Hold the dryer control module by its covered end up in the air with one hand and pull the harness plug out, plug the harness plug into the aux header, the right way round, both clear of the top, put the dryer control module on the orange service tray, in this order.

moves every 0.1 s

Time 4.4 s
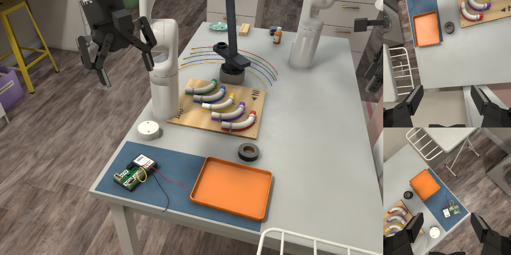C541 R472582382527592472416508446085e480491475 L603595396476597492542518589085e616516481

hold
R500503501501502500500
R500508503501504500500
R499517505502508501500
R499524507504513501500
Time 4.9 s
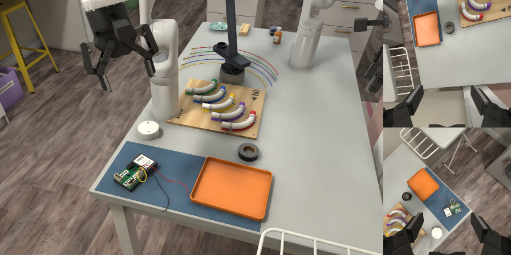C541 R472586383524593472413508452085e480492476 L603595396476597492542518589085e616516481

R499530509505516501500
R499533510505517501500
R498534511505518502500
R499533510505518502500
R498533510505518502500
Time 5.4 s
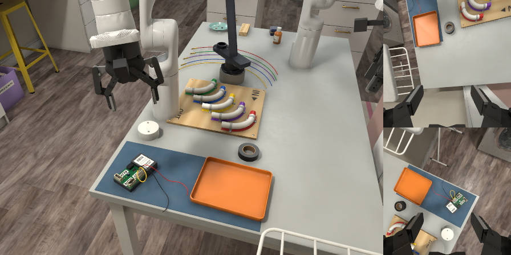C541 R472606389513596476401510487085e480491474 L603595396476597492542518589085e616516481

R498534510506518501500
R499534510506518501500
R499534510505517502500
R499534510505517502500
R499534510505518502500
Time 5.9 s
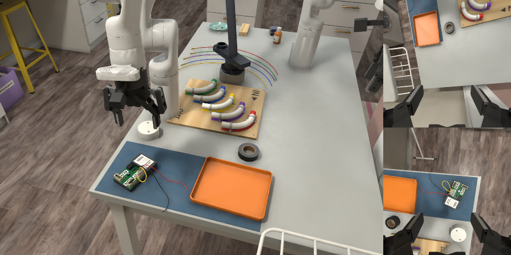C541 R471624394505599484402508519085e480491462 L603595396476597492542518589085e616516481

R500533509505518502500
R499533508505517501500
R499534508505517501500
R499535508505516501500
R499530505504513501500
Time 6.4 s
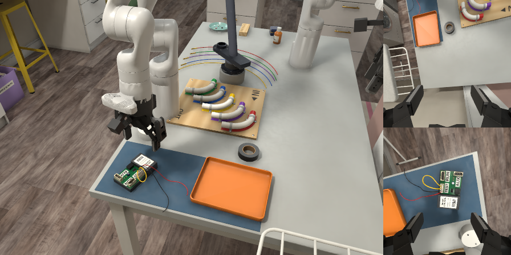C541 R470643398499600494414502551085e481493438 L603595396476597492542518589085e616516481

R500522503503509501500
R500512502501505501500
hold
R500500500
hold
R500500500
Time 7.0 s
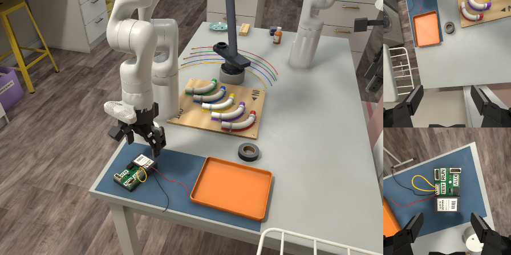C541 R470649399497600496419500559085e482496429 L603595396476597492542518589085e616516481

R500506500
R500515500500500500494
R499523499
R499529499
R499526500
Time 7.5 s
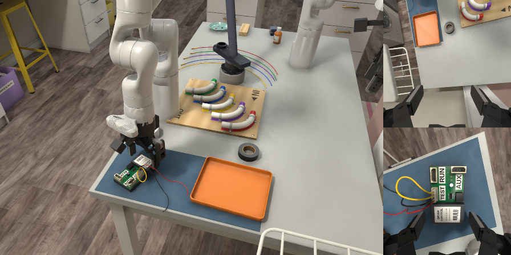C541 R470659399497600497419500559079e478502415 L603595396476597492542518589085e616516481

R499518500
R500510499
hold
hold
R500499500500500500460
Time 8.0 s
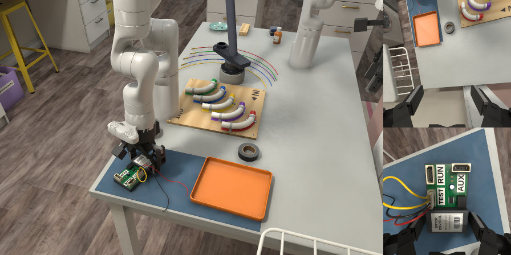C541 R470664399497600496419500559079e474506408 L603595396476597492542518589085e616516481

R500500500500500500460
R500500500500500500460
R500500500500500500460
R500500500500500500460
R500500500500500500490
R500500500500500500490
R500500500500500500490
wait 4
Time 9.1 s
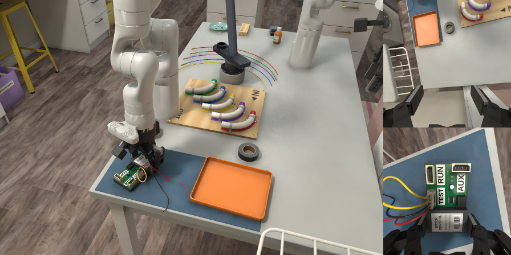C541 R470664399497600497419500559064e474506408 L603595396476597492542518589085e616516481

R500494499500498500500
R501488499500496500500
R502483497499493500500
R504481497499489500500
R505482496498485501500
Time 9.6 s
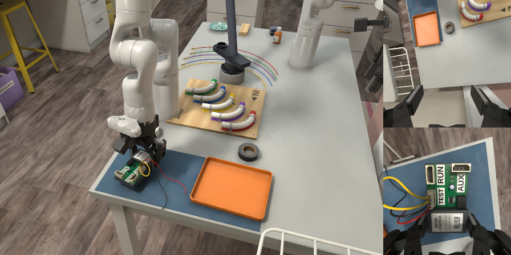C541 R471659398498600495414501551064e477501417 L603595396476597492542518589085e616516481

R505484496498483501500
R506486496499482500500
R507486495498482500500
R507487495498482501500
R507487494498482501500
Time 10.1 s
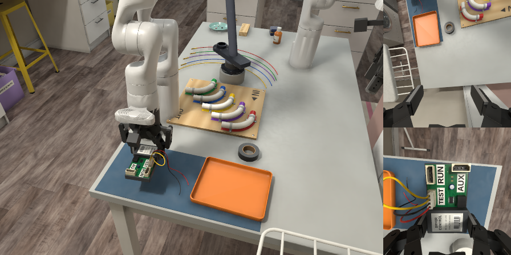C541 R474650396499600491402501520064e478496429 L603595396476597492542518589085e616516481

R508488494499482500500
R509488494499482500500
R509489494498482500500
R509489492498482500500 L500500500500500500496
R509489493498482500500 L497500500500499501500
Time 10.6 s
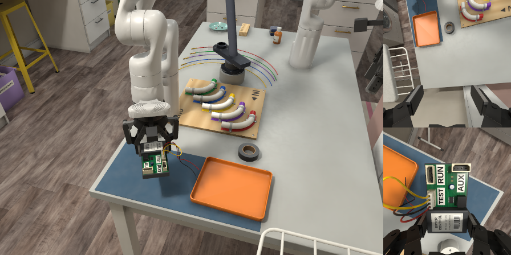C541 R479643392502599488402499481064e477494437 L603595396476597492542518589085e616516481

R510489493498482500500 L493501499500498502490
R510490493498482500500 L486503498500497503500
R510491492498482500500 L479505498499495504494
R510491493499482500500 L473506497499494506500
R511491492498482500500 L471505496499493508494
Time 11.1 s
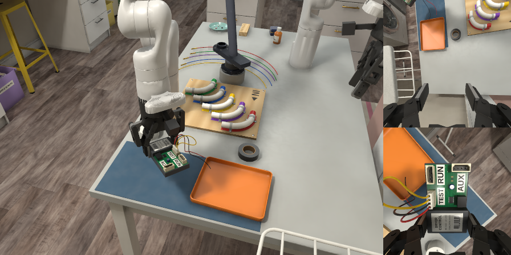C541 R485638388505599486415497448064e476493442 L594597395469595489534521592069e615516481

R511491493498482500500 L470506497499493508500
R511491493498482500500 L469506497499493509494
R511491492499482500500 L469505496499493510500
R511492492499482500500 L471506496499493510494
R511493492498482500500 L470506497499494511500e497498503
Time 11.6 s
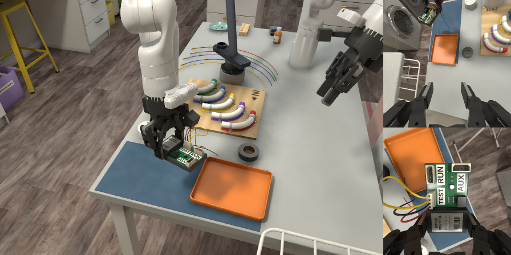C541 R490633384509599486436495423064e475493443 L578600393457589484519526595054e613515483

R512493492498482500500 L469506497499494512494
R512492492498482501500 L470506496499494513500
R511492492498482501500 L470506496500494514494
R511493492499482500500 L471506496500494514500
R511493492499483500500 L470506496500495515494
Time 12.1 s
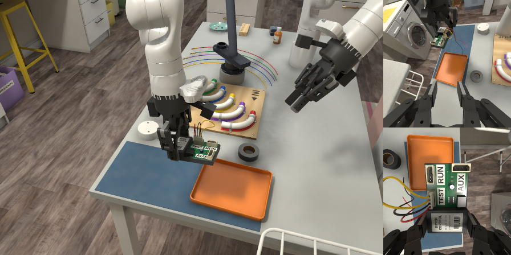C541 R497629379513598487470491405064e474493442 L559604391438575477499529596039e614515482

R512493492499483500500 L470506496500495516500
R512493491498482500500 L470507496501495517494
R511494492498482500500 L470506496501495518500e511513485
R512494492498482500500 L471506495501495518495e511516483
R512494492499482500500 L472506495502495518500e513519481
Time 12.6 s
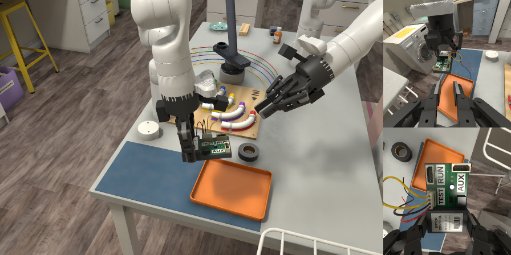C541 R504625375517598489504488401064e472494439 L542607388420553472482524596022e619522475

R511494492499483500500 L472506495502495518497e512522479
R510495493499485500500 L474506494501496516500
R508497495499489500500 L476506495501497512500
R505498497499494500500 L483504495501498508500
R502499498500497500500 L489503497500499504500
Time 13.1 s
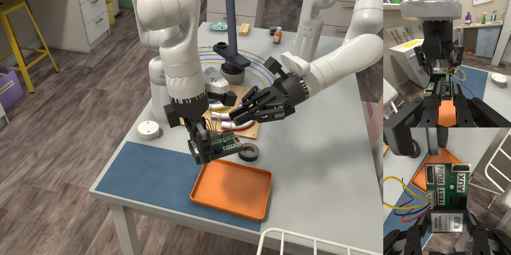C541 R509623372518598491528486405064e470495435 L529610386411533468471514595019e622532466

R500499499500499499500 L495502498
hold
R500500501
hold
L500500500
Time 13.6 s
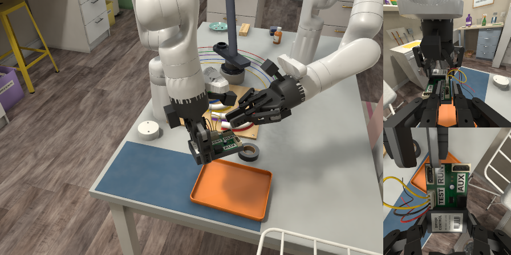C541 R509623372519598491529486405064e470495435 L527611385411532468471514595019e622533465

L496501498
L491503497500500500497
L485506495
L483507493500499500496
L483506494
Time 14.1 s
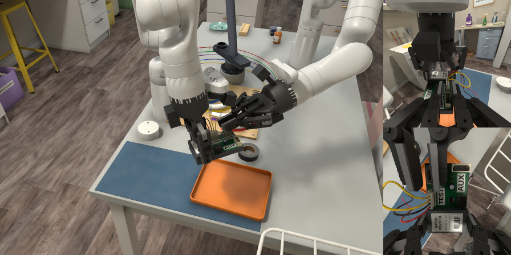C541 R509623372519598491529486405064e470495435 L522613383411532468471514595015e618536462

L485504495
L489502496
L492502498
L496500498
hold
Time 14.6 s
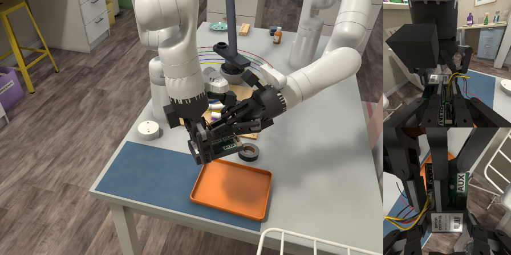C541 R509623372519598491529486405064e470495435 L517615381411532467470514594015e615539461

hold
L499500500500500500485
hold
L500500500
hold
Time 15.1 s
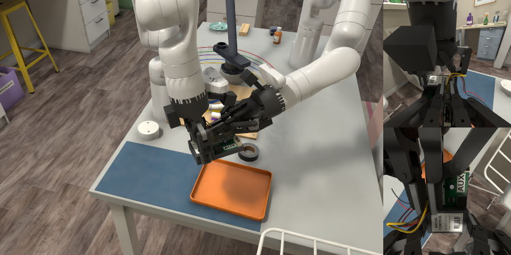C541 R509623371519598491529486405064e470495435 L516615381411532467470514594007e615539461

hold
hold
hold
hold
hold
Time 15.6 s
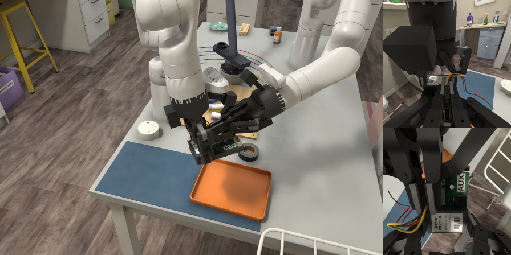C541 R509623371519598491529486405064e470495435 L516615381411532467471514594006e615539461

hold
L499499499502499496500
L498498499503499493500
L499496500500500498500
L501496501498501506500
